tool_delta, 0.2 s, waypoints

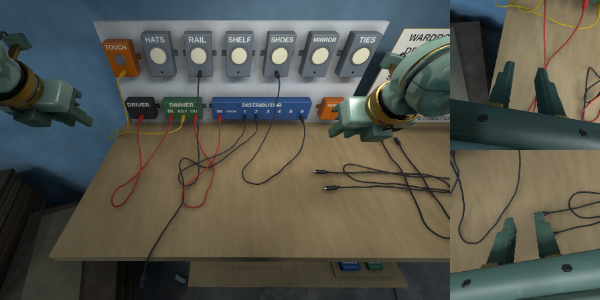R 258 290 345, -2 85 53, 100 2 -1, 24. L -316 263 352, 0 86 52, 100 0 0, 27. Base. Head 0 45. Camera 468, 0 71 71, 100 0 0

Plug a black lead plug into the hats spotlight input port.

R509541483499499500500 L500500500500500500500 B500500500
